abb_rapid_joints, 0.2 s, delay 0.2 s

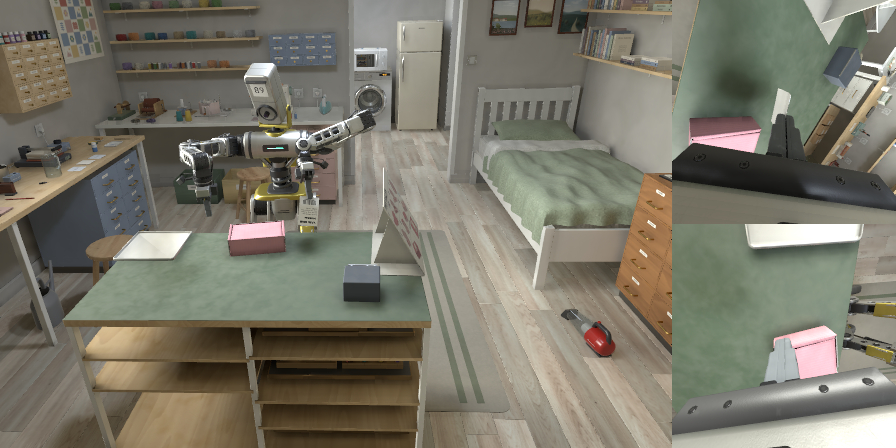R joints 101 24 -92 50 -82 102 -69, 574 -216 999, -7 -1 -100, -99 -10 7, 0. L joints 127 39 -118 117 -105 71 3, 496 164 1022, 60 10 -79, 77 19 61, 0. Torso joints 358. Base. Camera 2217 257 1704, -91 0 -42, 2 100 -3
T_ROB_R: MoveAbsJ [101.0,23.9,-92.4,50.4,-82.0,101.7,-68.8], vmax, fine, tool0;
T_ROB_R: g_MoveTo 0.0;
T_ROB_L: MoveAbsJ [127.4,38.9,-118.3,117.3,-104.8,71.0,2.8], vmax, fine, tool0;
T_ROB_L: g_MoveTo 0.0;
Set_torso [357.7];
Set_base [0.0,0.0,0.0];

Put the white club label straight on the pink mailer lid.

T_ROB_R: MoveAbsJ [101.0,24.1,-92.4,50.6,-82.0,101.6,-68.7], vmax, fine, tool0;
T_ROB_L: MoveAbsJ [124.2,15.6,-116.9,114.5,-113.0,79.9,23.7], vmax, fine, tool0;
Set_torso [358.9];
Set_base [0.1,0.0,0.0];
